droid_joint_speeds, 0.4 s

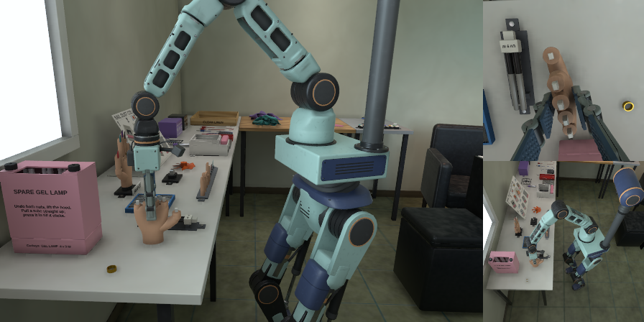R joints -1 40 0 108 0 32 8, 502 5 875, 0 0 -100, 12 99 0, 31. Torso joints 408. Base. Camera 544 894 1255, -30 -91 -27, -95 31 1

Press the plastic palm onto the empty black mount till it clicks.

[0.03, -0.10, 0.01, 0.02, 0.02, 0.06, -0.02, 1.00, 0.000, 0.000, 0.000, 0.000]
